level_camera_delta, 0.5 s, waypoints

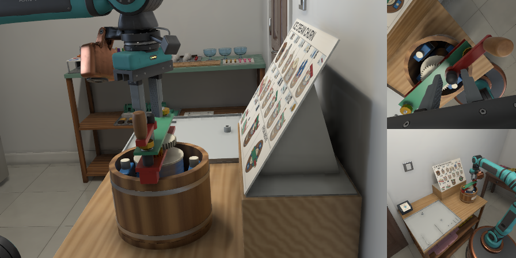R -98 218 756, 0 100 -1, -58 0 -82, 34. Camera 1284, -2 32 95, 100 7 0

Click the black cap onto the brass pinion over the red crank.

R488453503502501500500
